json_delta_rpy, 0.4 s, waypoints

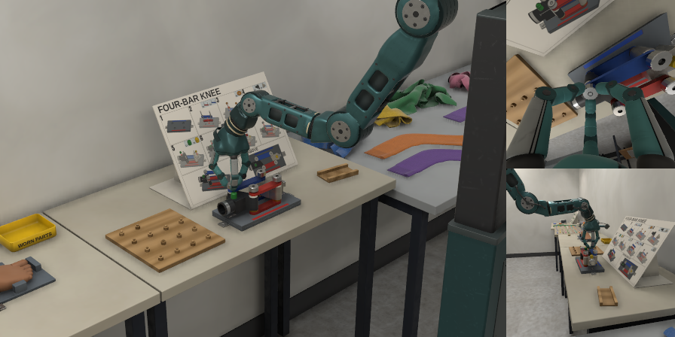R 577 52 96, 0 0 -100, -95 -32 0, 20, tips 0 -19 151, 16 9 152, -16 9 151. Base. Camera -677 1552 1052, 56 -71 -42, -79 -62 -1

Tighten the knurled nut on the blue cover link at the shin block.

{"arm": {"position": {"x": 0.0, "y": 0.0, "z": 2.0}, "rotation": {"roll": 0.0, "pitch": 0.0, "yaw": 0.7}, "grip": 0.17, "thumb": {"thumb_x": 0.0, "thumb_y": -2.8, "thumb_z": 0.4}, "index": {"index_x": 3.0, "index_y": 1.6, "index_z": 0.5}, "middle": {"middle_x": -1.5, "middle_y": 1.3, "middle_z": 0.3}}, "base": {"forward": 0.0, "left": 0.0, "turn_left": 0.1}}
